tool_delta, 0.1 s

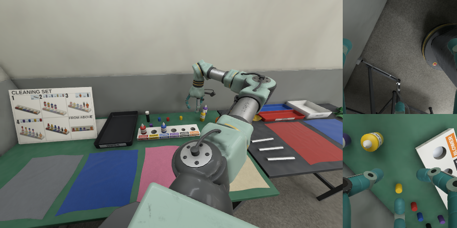R 150 394 617, 0 100 0, -82 0 -57, 55, tips 0 -35 147, 31 18 146, -31 17 146. L -586 280 -217, 0 100 0, 36 0 93, 142, tips 0 82 147, 71 -41 147, -71 -41 147. Base. Head -69 35. Camera 519, 0 58 81, 100 0 0

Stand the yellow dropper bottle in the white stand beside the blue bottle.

R509455505501500500501t500500500i500500500m500500500 L500500500 B500500500 E500500
